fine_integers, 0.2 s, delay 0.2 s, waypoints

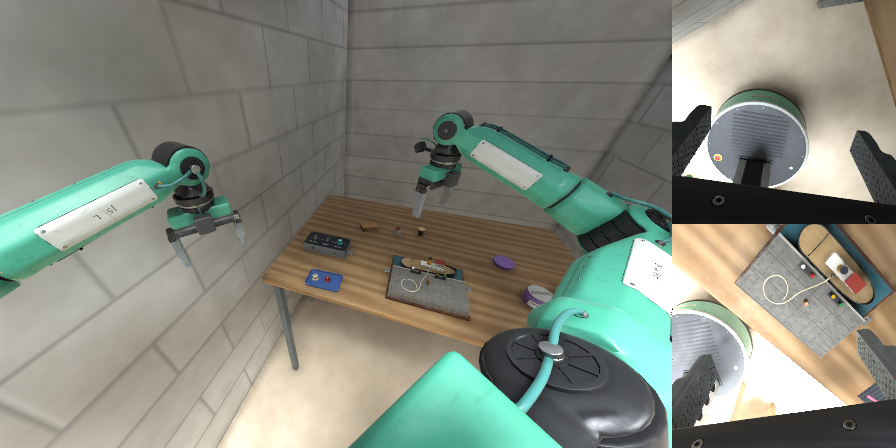R 432 -584 341, 0 1 -100, 0 -100 -1, 110. L 615 -42 309, 0 0 -100, 0 -100 0, 110. Camera 125 -51 657, 68 -46 -56, -56 -83 0
43169,-58411,34131,-31336,22,-15,11000,61515,-4208,30933,-31396,7,25,11000

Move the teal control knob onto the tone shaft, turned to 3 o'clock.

51227,-55435,31131,-31406,6,13,11000,61512,-4239,30908,-31409,8,15,11000
